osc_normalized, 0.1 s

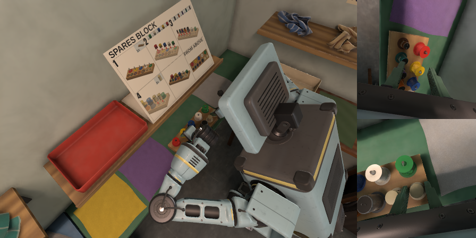R 461 -148 52, 54 -9 -84, -14 -99 1, 35. L 480 114 116, 53 -7 -85, 84 -9 53, 51. Base. Camera 235 456 969, 35 -41 -84, -82 -57 -6

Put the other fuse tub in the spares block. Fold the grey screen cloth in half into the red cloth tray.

[-0.004, -0.003, 0.053, 0.000, 0.000, 0.000, 0.26, 0.018, -0.069, -0.007, -0.006, -0.044, -0.019, 0.13, 0.000, 0.000, 0.000]
